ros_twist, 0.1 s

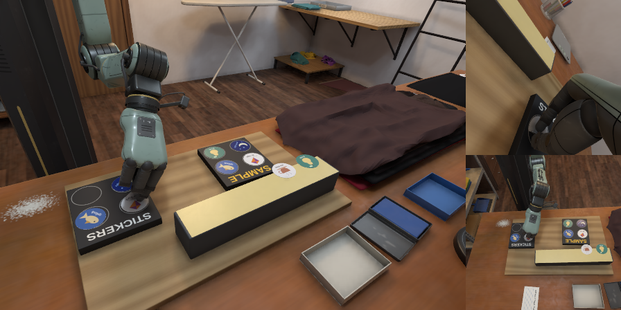R 278 -438 54, -33 -13 -93, 36 -93 1, 0, tips 20 41 149, 23 65 150, 8 53 78, -13 51 69. Base. Camera 430 -871 457, 7 81 -58, 100 -5 6

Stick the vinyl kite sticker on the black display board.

twist: {linear: {x: 0.000, y: 0.000, z: 0.000}, angular: {x: 0.00, y: 0.00, z: 0.00}}
gripper: {position: 0.021}
thumb: {thumb_x: 0.001, thumb_y: -0.032, thumb_z: -0.004}
index: {index_x: -0.008, index_y: 0.054, index_z: -0.016}
middle: {middle_x: 0.000, middle_y: -0.016, middle_z: 0.009}
ring: {ring_x: 0.000, ring_y: -0.001, ring_z: 0.016}
cmd_vel: {linear: {x: 0.000, y: 0.000}, angular: {z: 0.00}}
